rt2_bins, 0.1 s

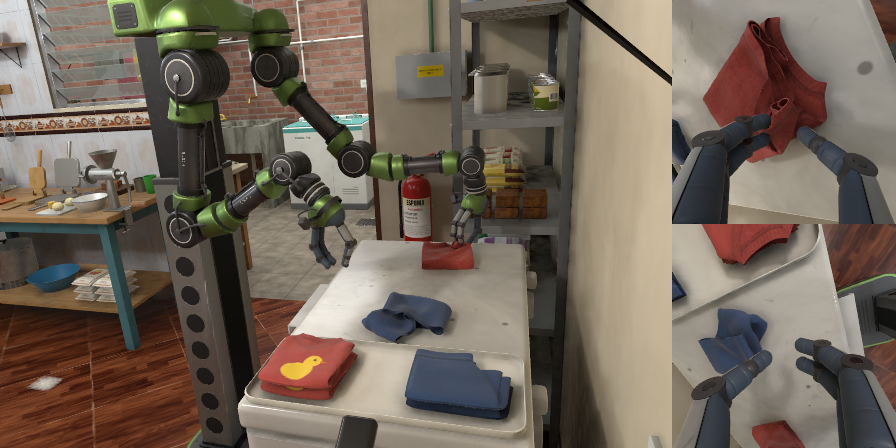R 404 -266 152, 14 -2 -99, -95 26 -14, 25, tips 0 -22 145, 12 20 147, -12 20 146. L 645 182 44, -26 -37 -89, 50 74 -45, 28, tips 0 23 145, 12 -22 146, -12 -22 146. Base. Camera 790 -1316 598, -32 90 -30, 95 31 -9

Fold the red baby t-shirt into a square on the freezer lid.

0 128 128 128 128 128 128 206 128 128 128 128 128 128 128 128 128 128 129 128 128 128 128 197 128 128 128 128 128 128 128 128 128 128 128 128
